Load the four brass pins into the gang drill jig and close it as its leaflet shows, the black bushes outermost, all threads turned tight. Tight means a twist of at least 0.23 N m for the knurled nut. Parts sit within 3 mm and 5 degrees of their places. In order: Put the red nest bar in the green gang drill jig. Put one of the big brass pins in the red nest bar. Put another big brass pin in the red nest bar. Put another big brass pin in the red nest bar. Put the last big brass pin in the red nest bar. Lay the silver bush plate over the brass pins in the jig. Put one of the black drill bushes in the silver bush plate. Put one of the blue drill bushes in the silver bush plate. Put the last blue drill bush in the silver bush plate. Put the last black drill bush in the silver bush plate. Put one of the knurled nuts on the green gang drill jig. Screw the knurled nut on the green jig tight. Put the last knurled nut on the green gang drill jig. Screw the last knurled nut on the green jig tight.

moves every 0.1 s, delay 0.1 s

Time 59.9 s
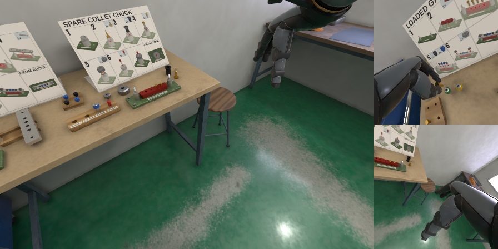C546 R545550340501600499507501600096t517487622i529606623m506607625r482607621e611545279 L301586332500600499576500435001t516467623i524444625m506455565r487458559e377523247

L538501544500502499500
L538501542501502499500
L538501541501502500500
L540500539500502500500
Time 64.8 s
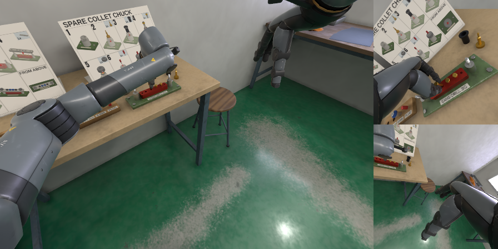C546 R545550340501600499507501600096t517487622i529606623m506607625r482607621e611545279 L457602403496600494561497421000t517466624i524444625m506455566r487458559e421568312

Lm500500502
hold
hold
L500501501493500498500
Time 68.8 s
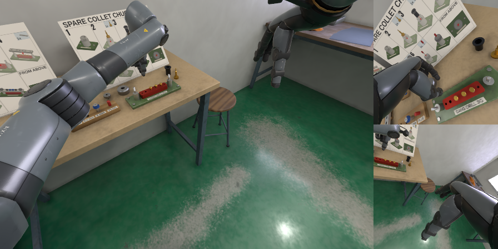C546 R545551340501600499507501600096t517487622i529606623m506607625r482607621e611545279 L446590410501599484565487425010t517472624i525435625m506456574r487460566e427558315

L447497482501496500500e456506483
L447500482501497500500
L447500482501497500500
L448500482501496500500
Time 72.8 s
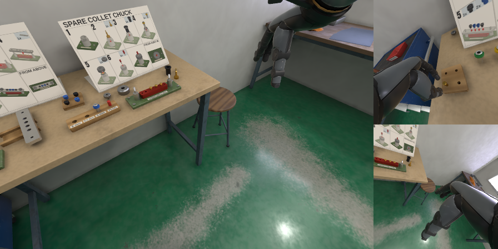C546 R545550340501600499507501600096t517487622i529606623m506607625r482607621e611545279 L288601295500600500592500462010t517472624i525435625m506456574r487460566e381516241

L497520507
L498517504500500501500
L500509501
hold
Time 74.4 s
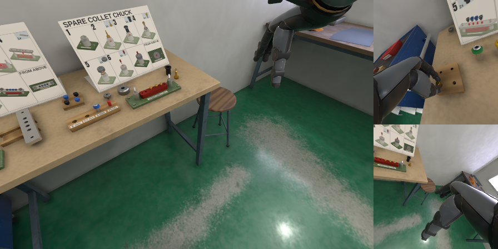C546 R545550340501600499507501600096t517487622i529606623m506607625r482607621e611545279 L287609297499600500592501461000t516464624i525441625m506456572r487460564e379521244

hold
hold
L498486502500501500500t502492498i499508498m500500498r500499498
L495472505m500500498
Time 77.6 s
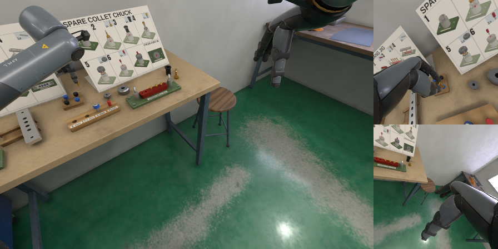C546 R545550340501600499507501600096t517487622i529606623m506607625r482607621e611545279 L397586389500600500571500430000t517464624i525441625m506456565r487458558e385561288

L553500519500503500500
L553500519501504500500
L552500519501504500500
L554500519500504500500
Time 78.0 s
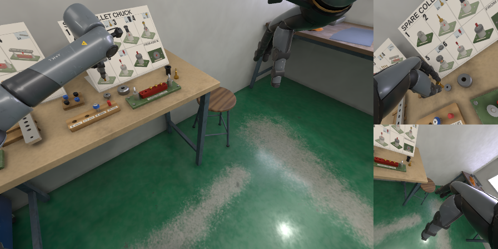C546 R545550340501600499507501600096t517487622i529606623m506607625r482607621e611545279 L417586397500600500568500427000t517464624i525441625m506456565r487458558e393562297

L553502518500503500500
L554506515500504499500e533500520
L549516504500504500500e522504511
L543525493501504500500
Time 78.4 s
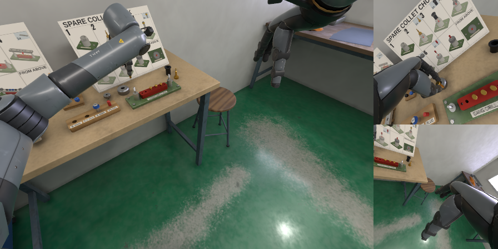C546 R545551340501600499507501600096t517487622i529606623m506607625r482607621e611545279 L440588403500600499564499423000t517464624i525441625m506456565r487458558e408563308

L530527487501503500500
L517522487500502499500
L507512492
L502504497
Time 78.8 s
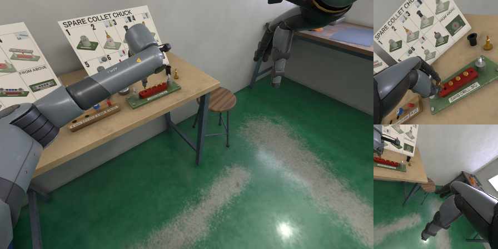C546 R545550340501600499507501600096t517487622i529606623m506607625r482607621e611545279 L452598399500600500561500421000t517464624i525441625m506456565r487458558e411568308

hold
hold
L500503500502501502500
L500506499504501503500
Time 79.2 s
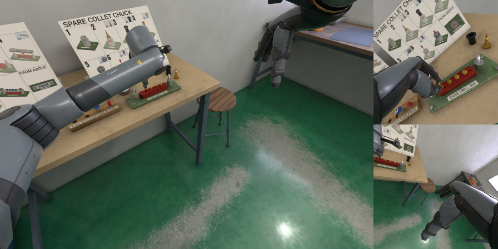C546 R545550340501600499507501600096t517487622i529606623m506607625r482607621e611545279 L452598399500600500561500421000t517464624i525441625m506456565r487458558e411569308

L499506499503500502500
L498504500
L499503500
L499503500
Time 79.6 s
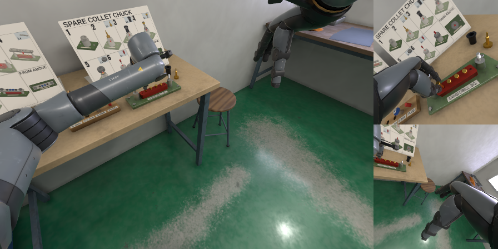C546 R545550340501600499507501600096t517487622i529606623m506607625r482607621e611545279 L452601399497600504561504421000t517464624i525441625m506456565r487458558e410570307

L500502500t502492498
hold
L501500500
hold
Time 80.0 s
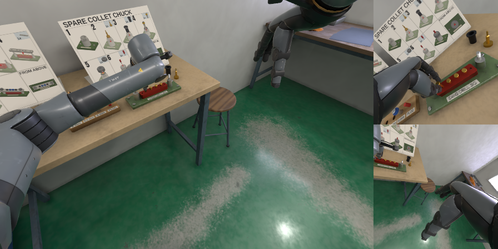C546 R545550340501600499507501600096t517487622i529606623m506607625r482607621e611545279 L452602399498600504561504421000t517465624i525442625m506456565r487458558e410571307

hold
L500500499
hold
L500501500
L500507500
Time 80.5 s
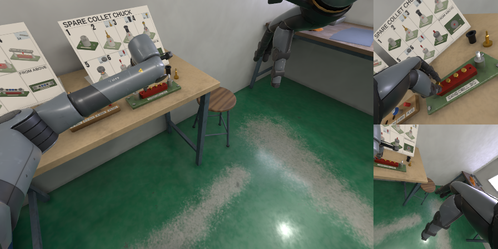C546 R545550340501600499507501600096t517487622i529606623m506607625r482607621e611545279 L452602398498600504561504421000t517465624i525442625m506456565r487458558e410571307

L500512499t502494498i500506498
L500509500t501498499i500502499
Lt500501500i500499500
Lt500501500i500499500
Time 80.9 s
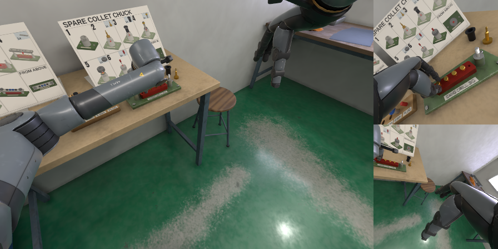C546 R545550340501600499507501600096t517487622i529606623m506607625r482607621e611545279 L452605398498600504561504421000t517465624i525441625m506456565r487458558e410572307

L500500499t500502500i500498500
Lt500502500i500498500
Lt500506500i500495500m500500501r500500501
Li500496500m500501505r500501505
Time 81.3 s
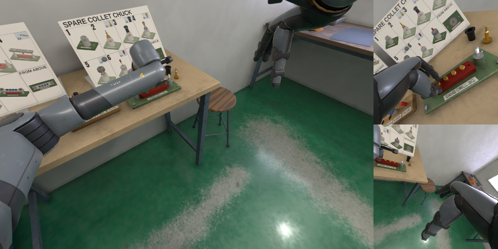C546 R545550340501600499507501600096t517487622i529606623m506607625r482607621e611545279 L452605398498600504561504421004t516468624i525439625m506456565r487458558e410572307

Lt500503500i500498500m500500506
Lm500500506r500501506
L500497500m500500505r500501504
L500485500499500500500r500501503
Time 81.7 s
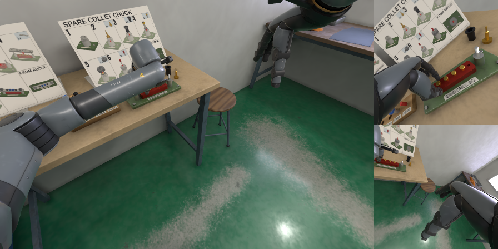C546 R545550340501600499507501600096t517487622i529606623m506607625r482607621e611545279 L452605398498600504561504421009t516472624i525436625m506456571r487459563e410572307

L499471500498500499500m500500502r500500502
L500466500498500498500e502484505
L500468500498500498500e502483505
L500481500
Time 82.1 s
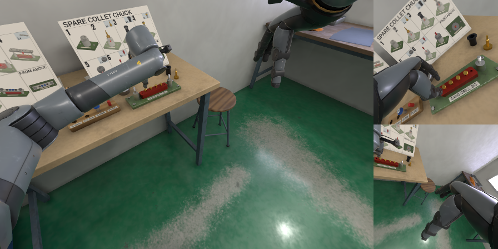C546 R545550340501600499507501600096t517487622i529606623m506607625r482607621e611545279 L452596398499600501561502420009t516472624i525436625m506457575r487460566e410568308

L500494500
hold
L500500500
hold
Lt500504500i501494501m500500504
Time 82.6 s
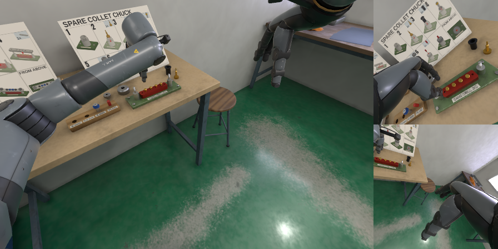C546 R545550340501600499507501600096t517487622i529606623m506607625r482607621e611545279 L452590398500600500561500420009t516472624i525436625m506456575r487460566e411565309

Lt500517502i502481502m500498520
Lt500531500i503467500m500471543
Lt501534498i503466497m500445544
Lt501526496m500446528
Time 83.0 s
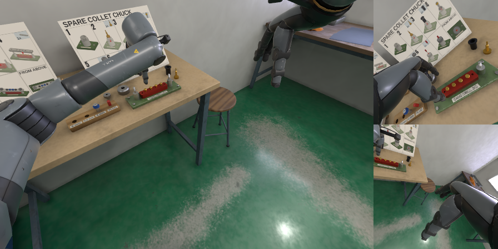C546 R545550340501600499507501600096t517487622i529606623m506607625r482607621e611545279 L452591398500600500561500420049t516493625i527411627m506445608r487460566e411565309

Lm500465509
Li500496499m500482500
hold
Lt500501500
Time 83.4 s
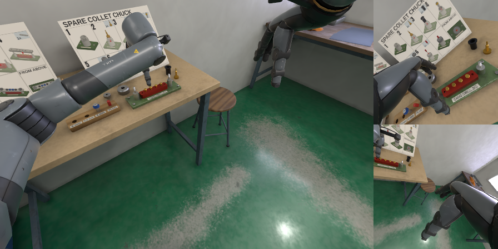C546 R545550340501600499507501600096t517487622i529606623m506607625r482607621e611545279 L452591398500600500561500420096t517512622i529394623m506396626r487460566e411565309

hold
hold
hold
L490500495500504500500t500490502i500503501m500504500
L479500490500508500500t500484502i499509502m500510500
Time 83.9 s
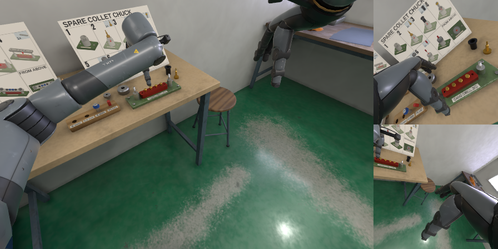C546 R545550340501600499507501600096t517487622i529606623m506607625r482607621e611545279 L452591398500600500560500420096t517513622i529394623m506393625r487460566e411565309

L466499484500512500500t500483501i499511501m500512500
L457499480500516500500t500488500i499513500m500511500
L453499478500518500500t500495500i499510500m500512500
L454499477499518500500t500494500i499511500m500512500e457489457
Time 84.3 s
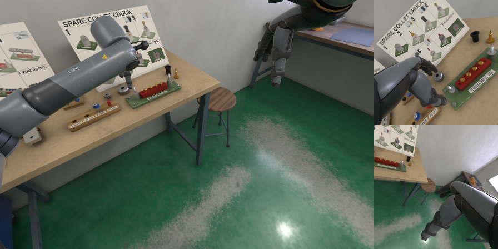C546 R545550340501600499507501600096t517487622i529606623m506607625r482607621e611545279 L436591391500600501543501410071t517494624i528408625m506406625r487460566e396566299

L453500477499517500500t500493500i500501500m500500499
L453500478500517500500t500490500i500499500m500498500r500500498
L453499478500518500500t500499500i500502500m500503500r500500501
L453499478499518500500t499500500i500502500m500504500r500500501
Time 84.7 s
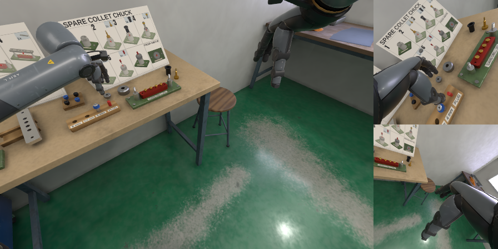C546 R545551340500600499507501600096t517487622i529606623m506607625r482607621e611545279 L415591381500600500517500401059t517486624i527412625m506410625r487460566e379561279

L454499478499518500500t500497500i500504500m500506500r500500498
L453499478500518500500t500502500r500501500
L453499478500517500500t500499500i500501500m500501500r500501500
L452499478499517500500t500504500i500501500m500501500r500500502
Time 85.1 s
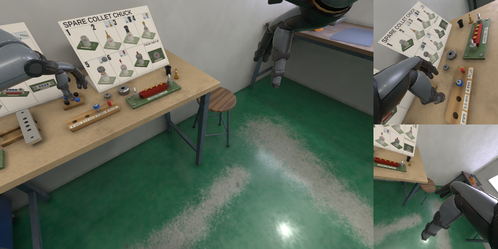C546 R545550340501600499507501600096t517487622i529606623m506607625r482607621e611545279 L392591370500600500487500401054t517487624i527416625m506417625r487460566e372545258

L453499478499518500500
L453500478500518501500
L453499478500518501500
L454499478499518500500
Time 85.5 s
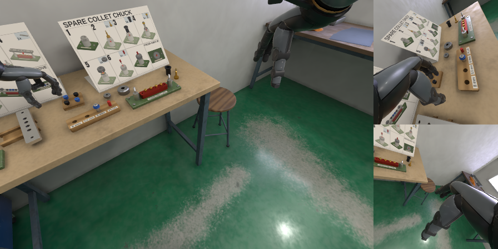C546 R545550340501600499507501600096t517487622i529606623m506607625r482607621e611545279 L371591361499600501461500408056t517489624i527416625m506417625r487460567e373534252

L457503479499518500500
L460510481499518500500
L469521485499518500500
L480530490498517500500
